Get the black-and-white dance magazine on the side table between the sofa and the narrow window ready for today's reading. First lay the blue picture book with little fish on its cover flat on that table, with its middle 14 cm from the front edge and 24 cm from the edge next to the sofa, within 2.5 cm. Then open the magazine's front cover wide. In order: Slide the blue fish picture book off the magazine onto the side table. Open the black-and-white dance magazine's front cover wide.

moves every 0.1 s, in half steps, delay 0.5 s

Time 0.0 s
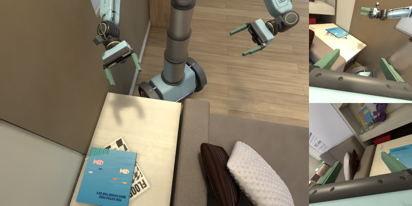C564 R471631339536518409411537472110e459581452 L592643393408529472468489594110e613592467

hold
R498500497
R495502487500504500500
R490504467499508503500e494510478
R481506444500512504500e485516462
R472508421503516505500e482520446
R466510406505522509500e481524432
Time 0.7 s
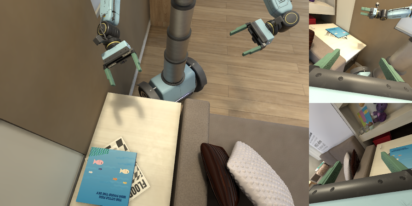C564 R471631339536518409411537472110e459581452 L592643393408529472468489594110e613592467

R463508392508524509500e479522417
R457508384513526511500e477520405
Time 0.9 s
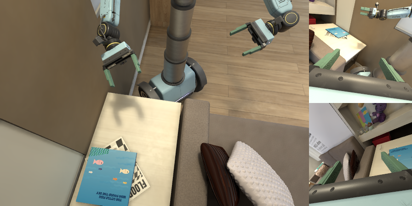C564 R471632337535518408411537474110e459582452 L592643393408529472468489594110e613592467

R452504375516526512500
R451500376521526513500e479508385
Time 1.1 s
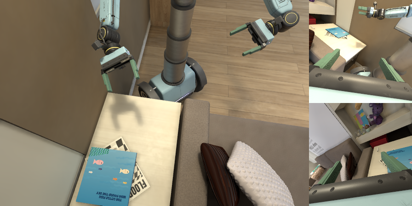C564 R468632330530519406409535478110e458584448 L592643393408529472468490594110e613592467

R451494380526526513500e480498382
R452486389530524512500e480488382
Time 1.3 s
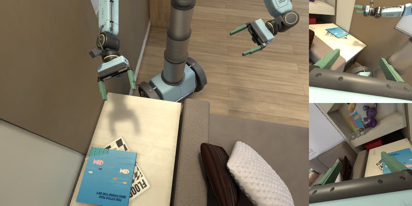C564 R464633316519523404406532489110e455587436 L592643393408529472468489594110e613592467

R451476401535522512500e481476384
R453468416536518509500e482466390
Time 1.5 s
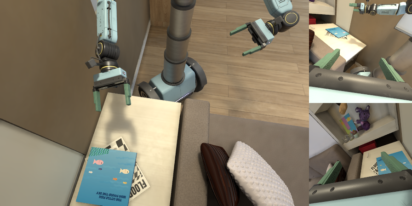C564 R460634306511527404404530497110e454588430 L592643393408529472468489594110e613592467

R456462433535514508500e484460401
R460458447534512506500e485458411
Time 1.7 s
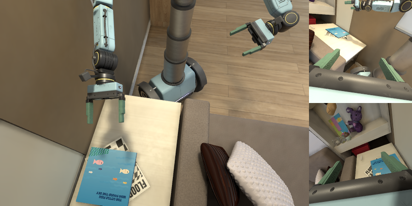C564 R454633289498537407404524512110e451589411 L592643393408529472468489594110e613592467

R465454460533510504500e487456422
R470454473529506502500e488458435
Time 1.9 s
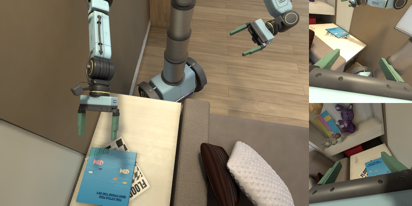C564 R450632281490545411404519520110e450588405 L592643393408529472468489594110e613592467

R477458484523504500500e490464450
R482466490519502501500
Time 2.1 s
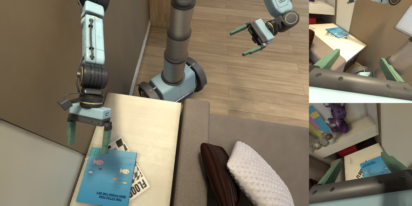C564 R444627270482558420405511529110e447583388 L592643393408529472468489594110e613592467

R488476495513502499500
R494488497
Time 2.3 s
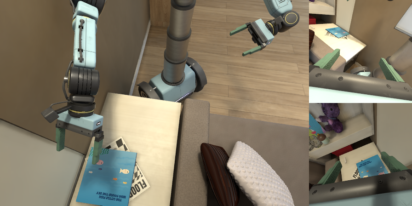C564 R441623266479564426406507533110e447580383 L592643393408529472468489594110e613592467

R497498499503500501500
hold
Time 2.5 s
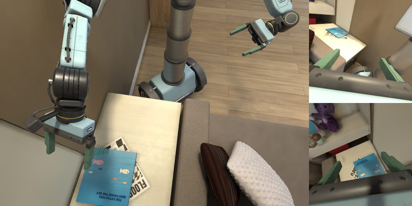C564 R437617263477573435407502536110e445574374 L592643393408529472468489594110e613592467

hold
hold
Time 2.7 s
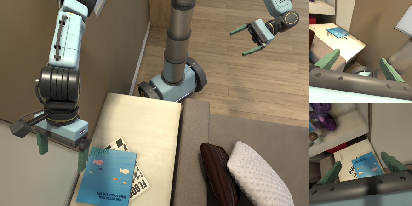C564 R436614263477576439407500536110e444571371 L592643393408529472468489594110e613592467

hold
R500506500 L500506500
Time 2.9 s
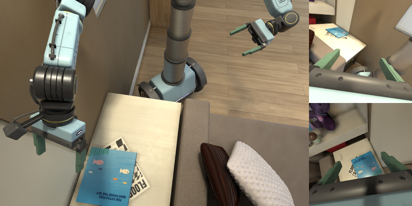C564 R436614263477577440407500536110e444571370 L592643393408529472468489594110e613592467

R500512500e501514502 L500512500e500512500
R502520499e500524500 L500520500e499524503
R502526499e500530500 L500528500e500532504
R500532500e498534501 L500532500e501534502
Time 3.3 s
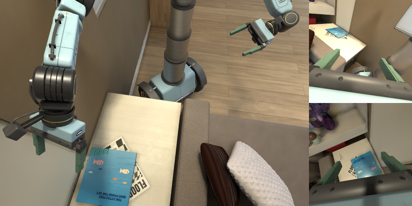C564 R436614263477577440407500536110e444571370 L592643393408529472468489594110e613592467

R500538500e498540501 L500538500e500538500
R500546500e501542502 L500546500e499542498
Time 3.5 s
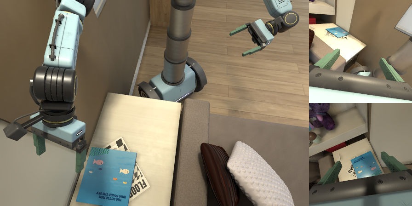C564 R436615263477577440407500536110e444571370 L592643393408529472468490594110e613592467

R500552500e503546501 L500552500e499542494
R500552500e503544501 L500550500e500540493
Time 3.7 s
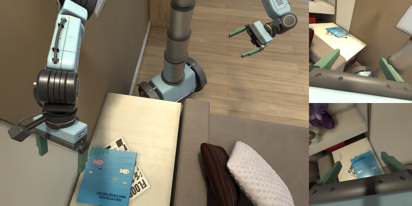C564 R436618263477577440407500536110e444575370 L592647393408529472468489594110e613596467

R500544500e500542500 L500544500e501540497
R500538500e498540501 L500540500e500542500
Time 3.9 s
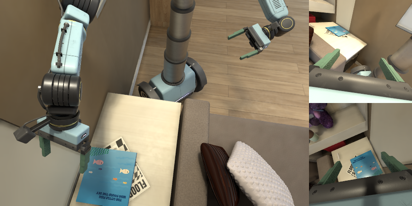C564 R436622263477577440407500536110e444579370 L592651393408529472468489594110e613600467

R500542500e500542500 L500542500e499542498
R500540500e500542500 L500540500e500542500
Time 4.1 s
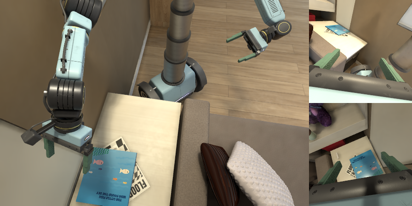C564 R436627263477577440407500536110e444582370 L592655393408529472468489594110e613603467

R500542500e500542500 L502540499e500542500
R500542500e500542500 L500542500e502542499
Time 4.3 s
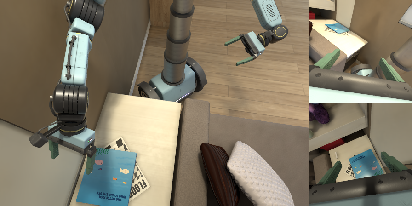C564 R436633263477577440407500536110e445589370 L592662393408529472468489594110e613609466

R500542500e500542500 L500542500e500542500
R500542500e500542500 L500542500e500542500
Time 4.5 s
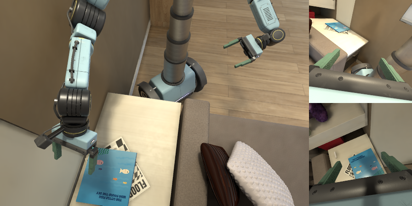C564 R436636263477577440407500536110e444591370 L592665393408529472468489594110e613611466

R500540500e500542500 L500542500e500542500
R500540500e498542501 L500540500e501542502
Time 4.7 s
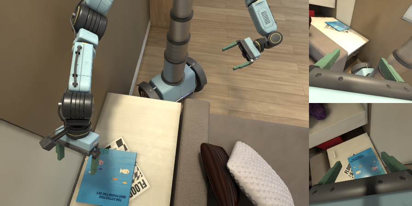C564 R436641263477577440407500536110e445595370 L592669393408529472468490594110e613616466

R500542500e500542500 L500542500e500542500
R500542500e500542500 L500542500e500542500
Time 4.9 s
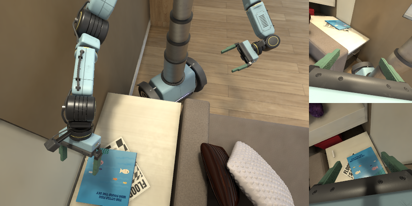C564 R436647263477577440407500536110e445602370 L592675393408529472468489594110e613623466

R500540500e500542500 L500540500e500542500
R500538500e498540501 L500538500e501542502
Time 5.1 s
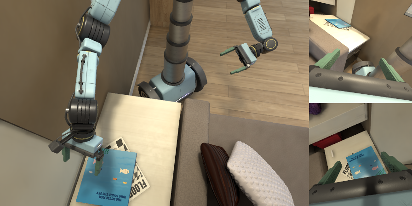C564 R436651263477577440407500536110e445607370 L592680393408529472468489594110e613627466

R500542500e500542500 L500544500e500540500
R500542500e500542500 L500544500e500542500
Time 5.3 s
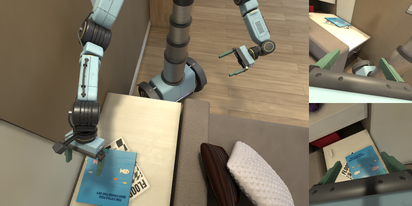C564 R436655263477577440407500536110e445609370 L592683393408529472468490594110e613630466

R500544500e500542500 L500544500e499542498
R500542500e500542500 L500540500e500542500
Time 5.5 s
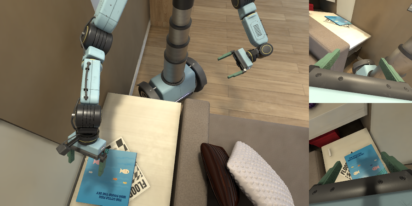C564 R436660263477577440407500536110e445616370 L592689393408529472468489594110e613636466

R500542500e500542500 L500542500e500542500
R500540500e500542500 L500540500e501542502
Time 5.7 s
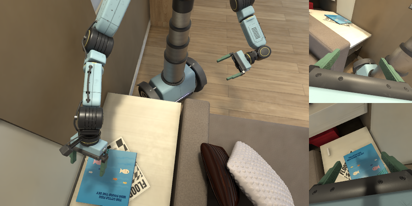C564 R436665263477577440407500536110e445620370 L592693393408529472468489594110e613641466

R500540500e500542500 L500540500e500542500
R500542500e500542500 L500542500e500542500
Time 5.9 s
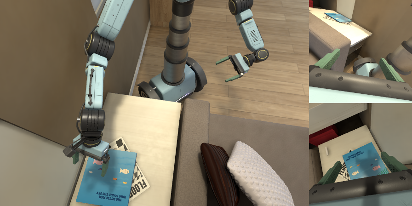C564 R436669263477577440407500536110e445625370 L592698393408529472468489594110e613645466

R500542500e500542500 L500542500e500542500
R500542500e500542500 L500542500e500542500
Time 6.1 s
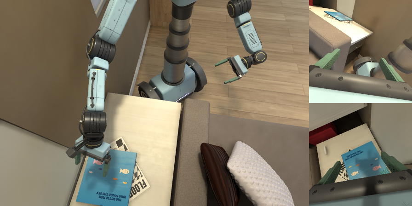C564 R436673263477577440407500536110e445627370 L592701393408529472468490594110e613648466

R500540500e500542500 L500540500e500542500
R500540500e498542501 L500540500e500542500
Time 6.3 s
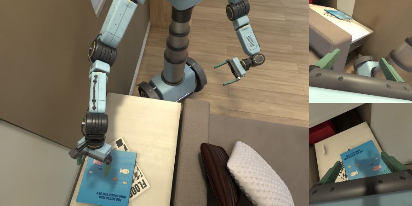C564 R436677263477577440407500536110e445632370 L592706393408529472468490594110e613652466

R500542500e500542500 L500542500e500542500
R500542500e500542500 L500542500e500542500
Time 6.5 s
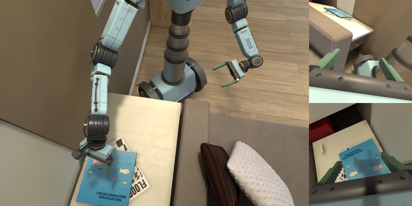C564 R436682263477577440407500536110e445636370 L592710393408529472468489594110e613657466

R500542500e500542500 L500542500e500542500
R500540500e498540501 L500540500e501542502
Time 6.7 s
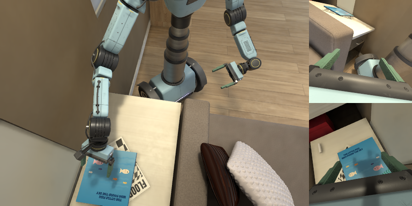C564 R436687263477577440407500536110e445643370 L592716393408529472468489594110e613663466

R500536500e498540501 L500536500e500542504
R500530500e497540499 L500530500e500542507
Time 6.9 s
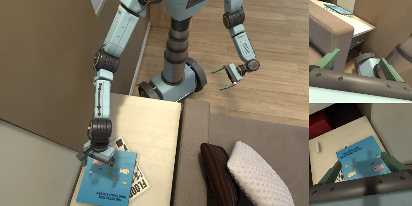C564 R436692263477577440407500536110e445647370 L592720393408529472468489594110e613668466

R500522500e497530499 L500524500e501534506
R500516500e498518501 L500518500e501520502
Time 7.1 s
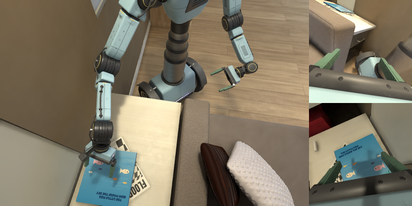C564 R436695263477577440407500536110e445650370 L592724393408529472468489594110e613670466

R500508500e500508500 Le500508500
hold
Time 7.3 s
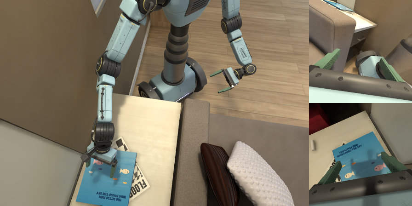C564 R436700263477577440407500536110e444654370 L592728393408529472468489594110e613675466

hold
hold
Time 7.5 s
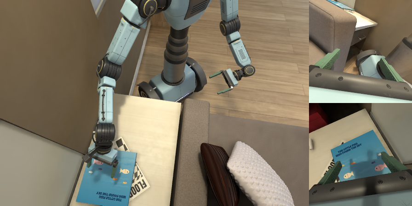C564 R436703263477577440407500536110e444660370 L592732393408529472468489594110e613681467

R499528491 L500502500
R499554482
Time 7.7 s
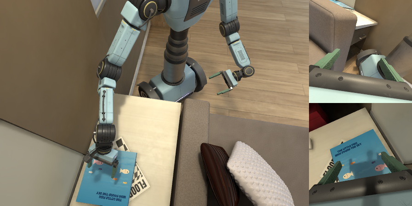C564 R436704263477577440407500536110e444661370 L592732392408529472468489594110e613682467

R500578477
R500586472
R501580478497500499500
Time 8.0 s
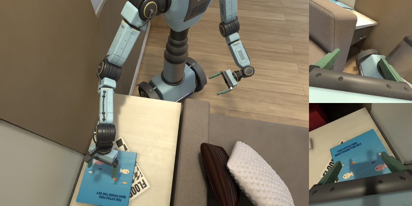C564 R436704263477577440407500536110e444661370 L592732393408529472468489594110e613682467

R501562486
R500548493
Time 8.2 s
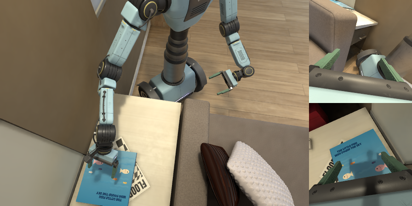C564 R436706262477577440407500536110e445661370 L592733393408529472468489594110e613682467

R501534497
R505522509502502499500
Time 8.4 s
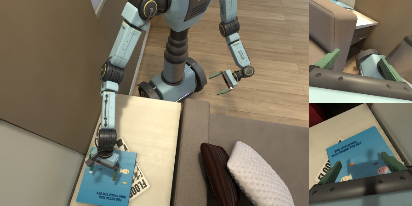C564 R436714259477577440407500536110e449661366 L592733393408529472468489594110e613682467

R511524523
R522526550505506497500
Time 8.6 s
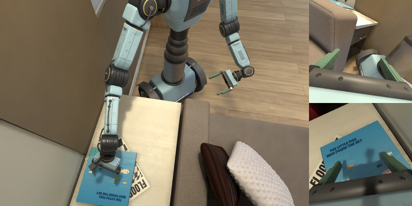C564 R436723257477577440407500536110e454661362 L592733392408529472468489594110e613682467

R532528574509510495500e481550574
R535528588510512494500e484550579
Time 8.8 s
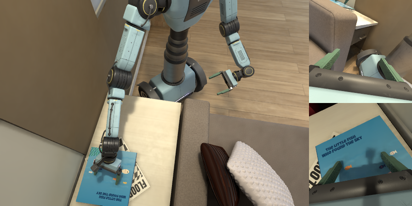C564 R436728255477576439407500536110e459659358 L592733393408529472468490594110e613682467

R537528592510512494500e487544577
R538528593512512493500e491538575
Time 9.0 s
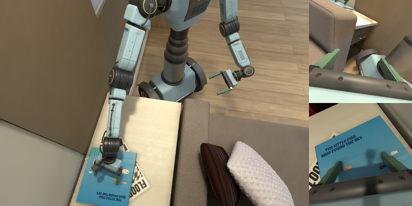C564 R436728255476575439407500536110e459660358 L592733393408529472468490594110e613682467

R538530593512514493500
R538530596512514493500
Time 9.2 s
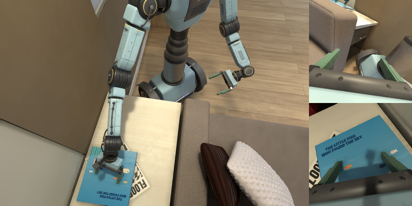C564 R439728261475575439408500538110e455666367 L592733393408529472468490594110e613682467

R539530598512514493500
R538530596512514493500
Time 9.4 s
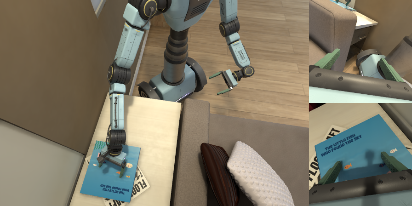C564 R441728267474576441409500541110e454668372 L592733393408529472468490594110e613682467

R538530596512514493500e513524566
R539532598514512492500e516522567
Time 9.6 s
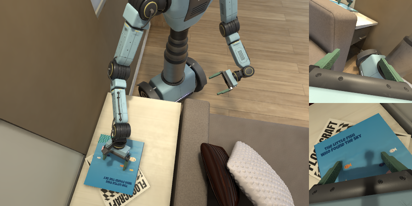C564 R446728277471578444411500546110e452674383 L592733393408529472468490594110e613682467

R539532598513510490500e514516568
R539532598513508490500e512512567
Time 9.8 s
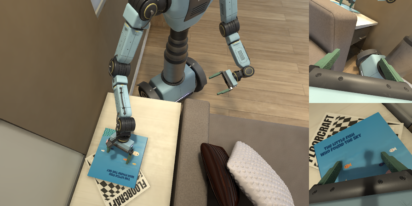C564 R449728286470579446413500550110e452676390 L592733393408529472468490594110e613682467

R539530598513508490500e513510569
R539530598513508490500
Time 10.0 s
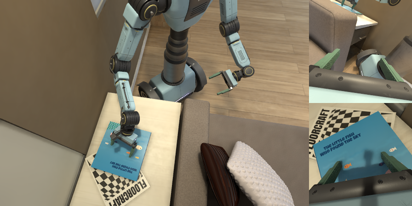C564 R452728293468579448415500553110e452677393 L592733393408529472468490594110e613682467

R539530598513508490500
R538530596513508490500
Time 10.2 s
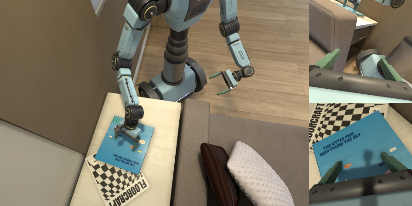C564 R457728304467581452418500557110e454680403 L592733393408529472468490594110e613682467

R537528594512508493500
R530528580512506493500e519500556
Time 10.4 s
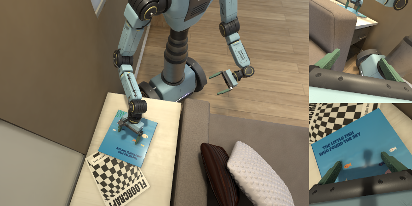C564 R461728312467582454419500559110e455681410 L592733393408529472468490594110e613682467

R522528561512504493500
R513526539
